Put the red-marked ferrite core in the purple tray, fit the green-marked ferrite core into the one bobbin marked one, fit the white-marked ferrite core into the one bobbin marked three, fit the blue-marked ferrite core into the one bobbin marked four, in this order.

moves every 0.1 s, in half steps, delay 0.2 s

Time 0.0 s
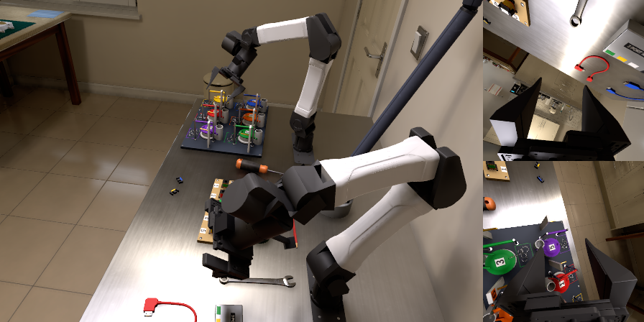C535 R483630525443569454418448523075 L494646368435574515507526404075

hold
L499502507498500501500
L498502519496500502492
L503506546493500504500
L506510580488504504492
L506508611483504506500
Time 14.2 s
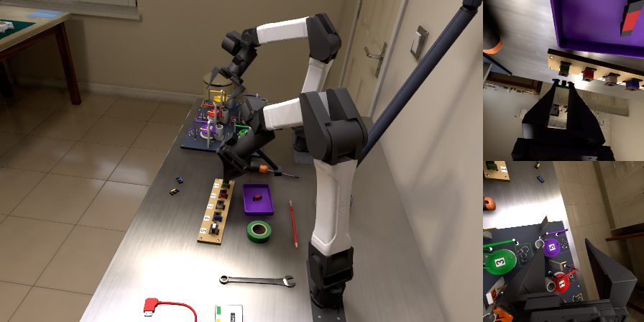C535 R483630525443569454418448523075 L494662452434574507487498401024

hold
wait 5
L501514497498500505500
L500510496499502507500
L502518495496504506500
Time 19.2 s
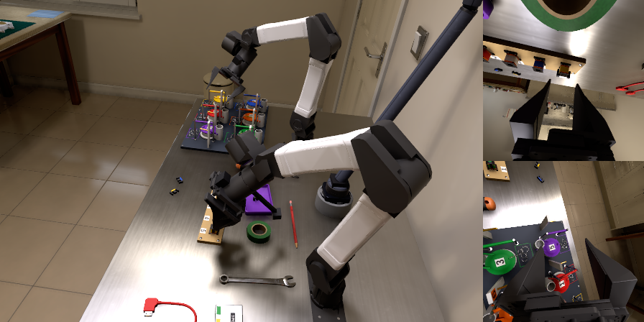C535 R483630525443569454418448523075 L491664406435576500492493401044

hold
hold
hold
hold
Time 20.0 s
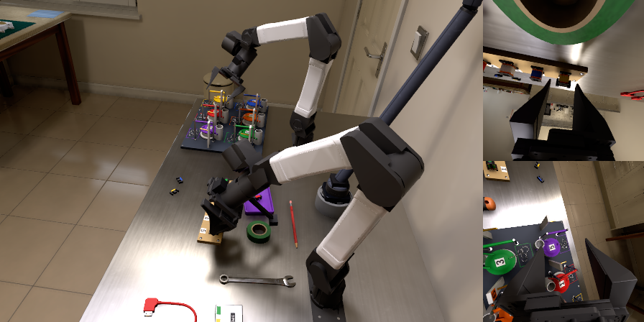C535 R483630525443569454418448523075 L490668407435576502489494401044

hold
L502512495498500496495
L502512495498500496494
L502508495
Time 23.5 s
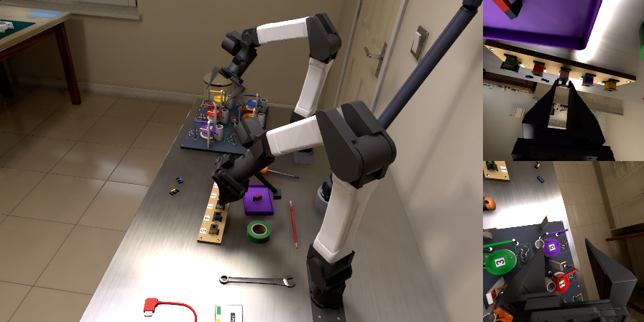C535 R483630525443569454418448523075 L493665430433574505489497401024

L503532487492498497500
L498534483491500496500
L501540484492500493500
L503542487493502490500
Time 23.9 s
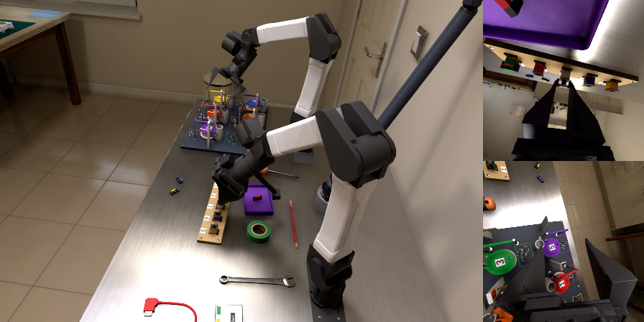C535 R483630525443569454418448523075 L492665430432573506489498401024

hold
hold
L506526490
hold
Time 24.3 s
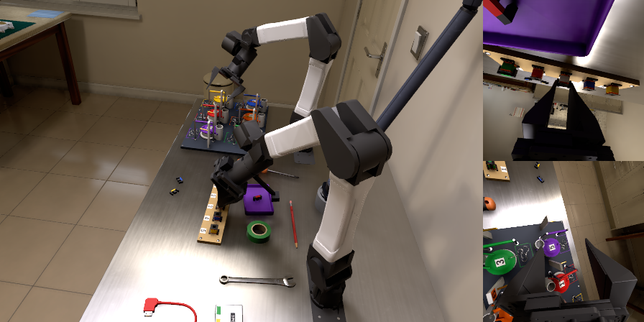C535 R483630525443569454418448523075 L492667430433574504490497401024

L506526490496502493500
hold
L506526490496502493512
L504522491496502496500
L503518492
L501514493
L499512494497500499500
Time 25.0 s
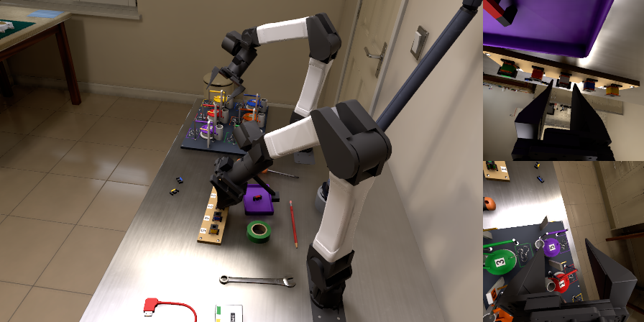C535 R483630525443569454418448523075 L492668430433575505489497401036

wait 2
R495500498506494504500 L496486497498500501500
R487502493514488506496 L493460499501500502505
R478502482526476512500 L487432493503494505500
R468502467538462517495 L481406480505486506500
R459500454550450524500 L478410448505476506500
R453502445560442530496 L477432404501464506500
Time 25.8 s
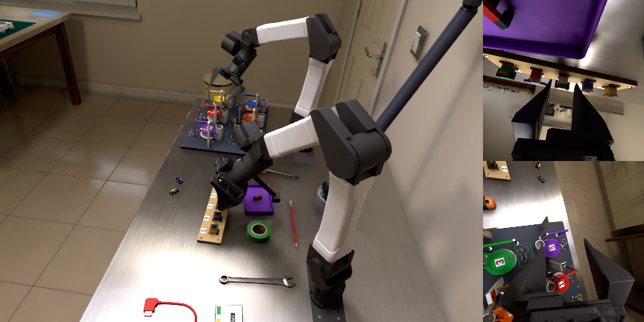C535 R483630524444569454418447520071 L492667429434575504489495401041

R451508442565436532500 L478462368496454500500
R450516440569434535496 L481482346490448498500
R450522440570432537500 L483494336489444496500
R450526440571432538495 L486496337491444496500
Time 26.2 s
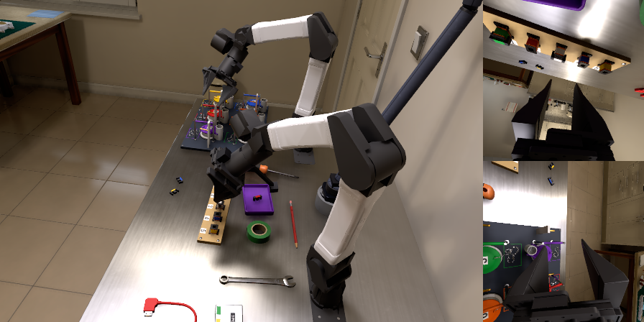C535 R479630514448572454423437489062 L488656423431573500500500400041

R449528438570432541500 L477482346495444498500
R445530438569432544496 L468466355499446503500
R441532436568432546500 L464460361497448504500
R440538434566432547495 L467458362496452502500
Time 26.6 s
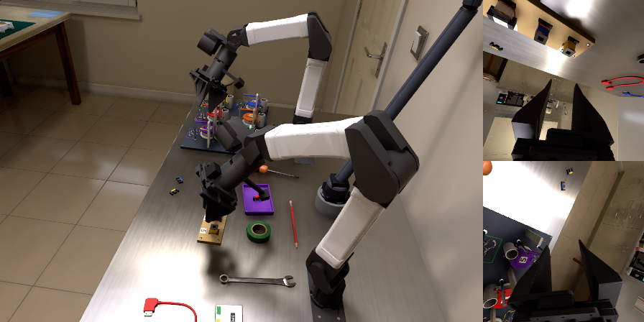C535 R475633502452576457442435450053 L484654402435573481525497403041

R444552434565432546500 L468464369497454499500
R451566433565432546500 L468468373499456498500
R453574432564430546500 L467472376501456497500
R453580434564430548497 L469478379502458495500
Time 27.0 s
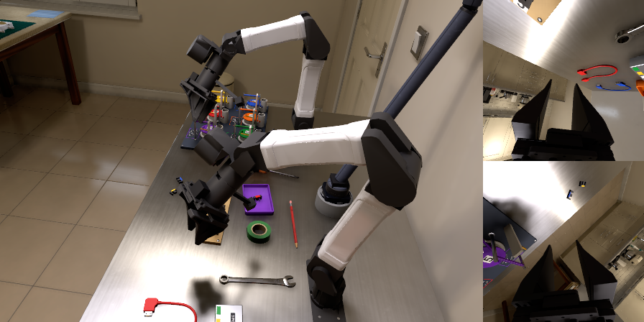C535 R471638490452578461475445421044 L480652383442574465548496413041

R458588434562432547500 L471482394503460496500
R459590436560434548500 L473488411504464496500
R459582440555440546500 L478488430501472497500
R457572445549446545500 L483488448499478498500
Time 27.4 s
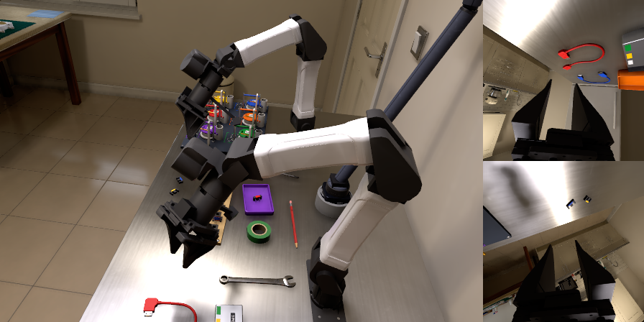C535 R467647478448577464512465407041 L476648364452573452568497427041

R461566453539456538500 L486490467
R467564461530468532500
R477560471 L494494487
R485552479512492514500
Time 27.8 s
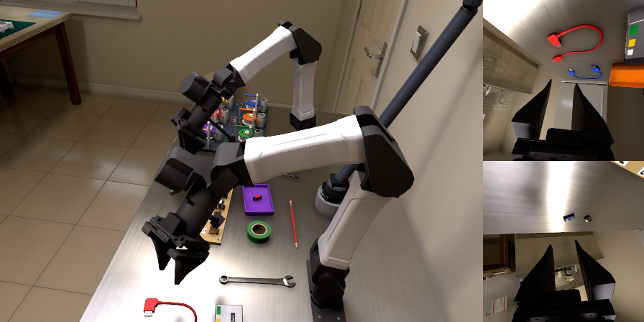C535 R464657469444575465541489410041 L474647355458573447576497435041

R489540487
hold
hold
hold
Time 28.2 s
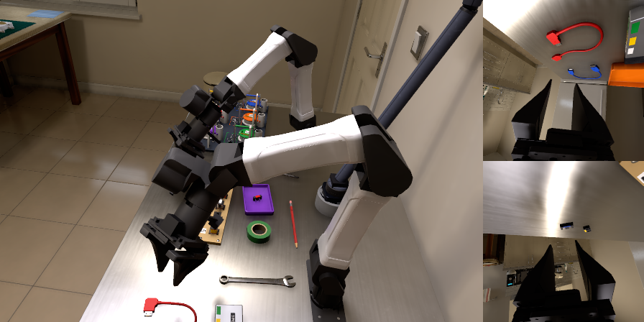C535 R462663465441573465549498413041 L474647355459573446577496436041

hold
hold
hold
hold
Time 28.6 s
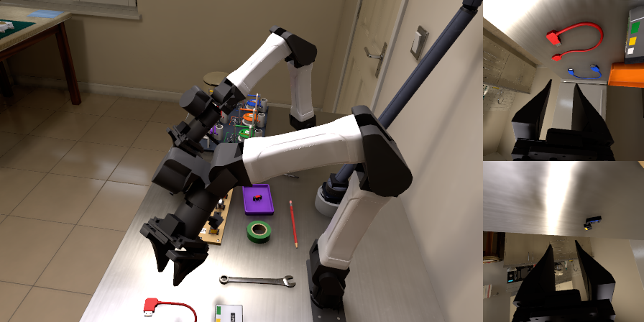C535 R461663464439571465548499412041 L474647355459573446577496436041

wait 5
R513522489503490496500
R521520474501480497500
R528516453500466496500
R538508432499454494500
R540506419497448495500
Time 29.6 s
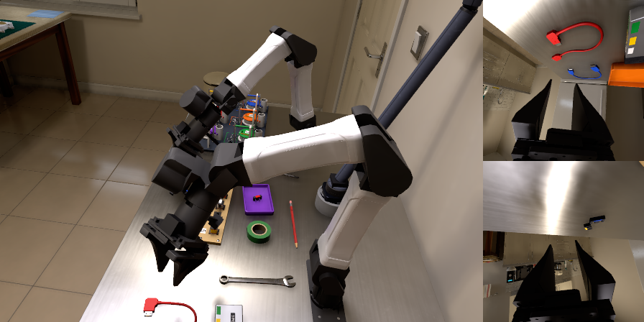C535 R461663464439571464550499413041 L474647355459573446577496436041

R539504418497446495500
R533500428496452496500
R524498441496460497500
R518500460
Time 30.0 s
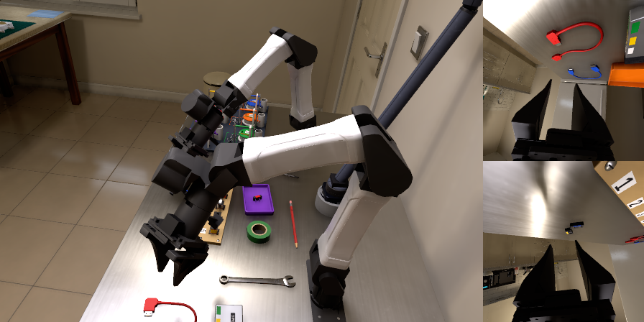C535 R466663455448571453565497424041 L474647355459573446577496436041

hold
hold
hold
hold
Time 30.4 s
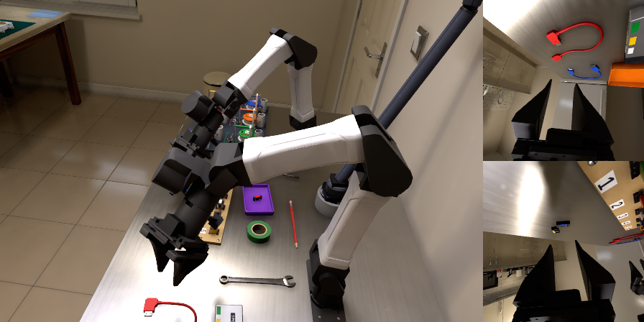C535 R468662450454570446574496432041 L474647355459573446577496436041

R503520492503500496500
R500534496503508496500
R503552496503514496500
R503566496504518496500
R505572497502520495500
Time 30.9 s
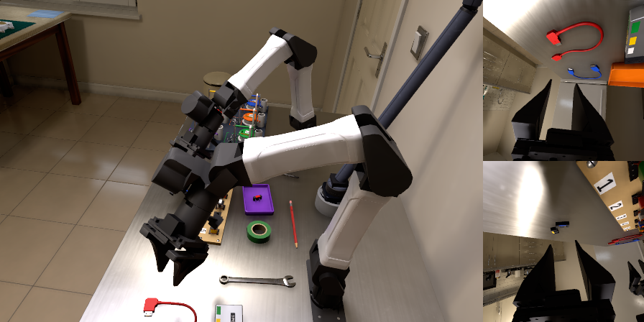C535 R469663450454570446574496433041 L474647355459573446577496436041

R508572498504520494500
R505558497
R503542496
R501528497
